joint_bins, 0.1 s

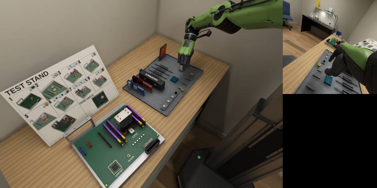R joints -56 40 13 96 42, -152 -506 128, 19 21 -96, 98 8 21, 17, tips 15 25 124, 15 69 126, 6 44 74, -10 40 66. Torso joints 891. Base. Camera 523 -263 730, -48 -40 -78, -63 77 0

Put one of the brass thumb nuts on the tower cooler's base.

126 123 123 124 117 46 128 128 128 128 128 128 128 128 128 128 128 128 128 128 128 128
